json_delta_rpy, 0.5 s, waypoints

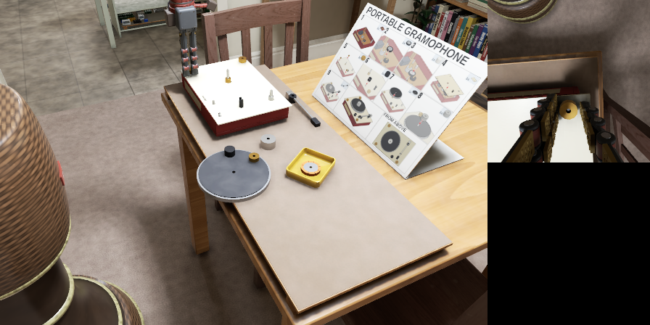R 594 273 111, 0 0 -100, 4 100 0, 31. Base. Camera 294 -766 658, 32 69 -65, 91 -42 0

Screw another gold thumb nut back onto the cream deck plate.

{"arm": {"position": {"x": 0.3, "y": 0.1, "z": 0.1}, "rotation": {"roll": 0.0, "pitch": 0.2, "yaw": 12.2}, "grip": 0.13}}
